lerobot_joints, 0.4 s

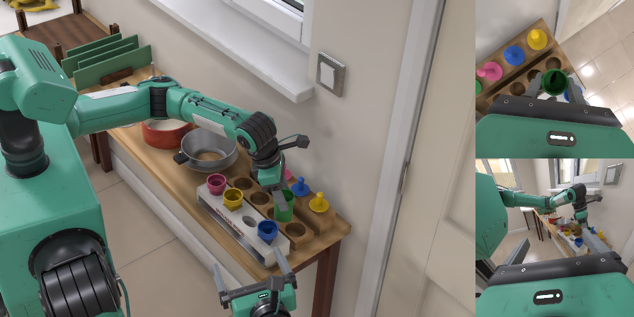R joints 6 30 30 132 -59 87 -40, 381 -262 288, 16 98 -7, 98 -15 9, 110. L joints 73 22 -71 102 63 -91 42, 607 2 140, 30 -18 -94, -52 -86 0, 50. Torso joints 587. Camera 18 -1002 1238, 32 69 -64, 91 -42 0
{"right_j1.pos": 5.7, "right_j2.pos": 29.9, "right_j3.pos": 29.5, "right_j4.pos": 131.8, "right_j5.pos": -58.8, "right_j6.pos": 87.3, "right_j7.pos": -39.6, "right_grip.pos": 100, "left_j1.pos": 73.0, "left_j2.pos": 21.9, "left_j3.pos": -70.6, "left_j4.pos": 101.9, "left_j5.pos": 62.6, "left_j6.pos": -90.6, "left_j7.pos": 42.3, "left_grip.pos": 46, "t1.pos": 587.0}

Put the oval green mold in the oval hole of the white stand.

{"right_j1.pos": 6.0, "right_j2.pos": 30.1, "right_j3.pos": 29.5, "right_j4.pos": 131.8, "right_j5.pos": -58.7, "right_j6.pos": 87.2, "right_j7.pos": -39.3, "right_grip.pos": 100, "left_j1.pos": 73.2, "left_j2.pos": 26.9, "left_j3.pos": -70.0, "left_j4.pos": 106.9, "left_j5.pos": 70.1, "left_j6.pos": -87.1, "left_j7.pos": 25.4, "left_grip.pos": 43, "t1.pos": 585.1}
